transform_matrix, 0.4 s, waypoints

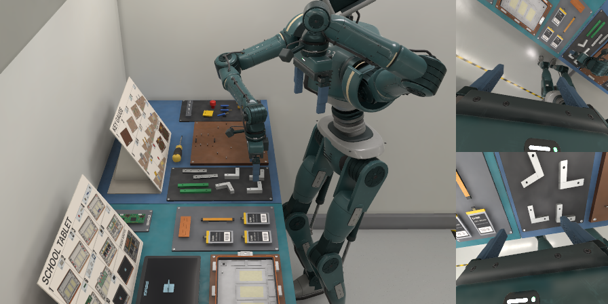R 361 47 103, 0 0 -100, -30 -95 0, 110. L 360 379 521, 0 0 -100, 0 -100 0, 110. Base. Camera 960 1428 1109, -29 -80 -53, -94 34 0
right matrix: 0.954 -0.301 -0.003 0.361 -0.301 -0.954 0.003 0.047 -0.004 -0.002 -1.000 0.103; gripper: 0.110
left matrix: 1.000 0.000 0.000 0.360 0.000 -1.000 0.000 0.379 0.000 0.000 -1.000 0.521; gripper: 0.110
base: 0.000 0.000 0.000

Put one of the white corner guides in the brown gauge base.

right matrix: 0.954 -0.298 -0.003 0.361 -0.298 -0.954 0.004 0.047 -0.004 -0.003 -1.000 0.088; gripper: 0.071
